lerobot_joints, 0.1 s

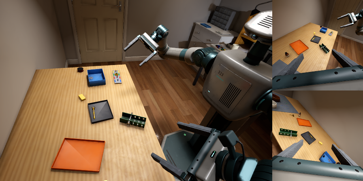R joints -5 65 46 144 -101 78 -5, 477 -415 1086, 84 25 -48, 47 -77 42, 128. L joints 60 45 -24 111 -77 85 1, 581 172 1104, 20 -80 -57, -88 -40 25, 128. Torso joints 620. Camera 815 354 1520, -35 -68 -64, -92 37 10
{"right_j1.pos": -5.1, "right_j2.pos": 65.0, "right_j3.pos": 46.1, "right_j4.pos": 143.6, "right_j5.pos": -100.8, "right_j6.pos": 78.3, "right_j7.pos": -5.4, "right_grip.pos": 100, "left_j1.pos": 60.4, "left_j2.pos": 45.3, "left_j3.pos": -23.5, "left_j4.pos": 111.4, "left_j5.pos": -76.6, "left_j6.pos": 85.5, "left_j7.pos": 0.7, "left_grip.pos": 100, "t1.pos": 619.8}

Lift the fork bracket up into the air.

{"right_j1.pos": -5.1, "right_j2.pos": 65.0, "right_j3.pos": 46.1, "right_j4.pos": 143.4, "right_j5.pos": -100.7, "right_j6.pos": 78.3, "right_j7.pos": -5.4, "right_grip.pos": 100, "left_j1.pos": 60.4, "left_j2.pos": 45.1, "left_j3.pos": -23.8, "left_j4.pos": 111.9, "left_j5.pos": -76.9, "left_j6.pos": 85.2, "left_j7.pos": 1.3, "left_grip.pos": 100, "t1.pos": 619.8}
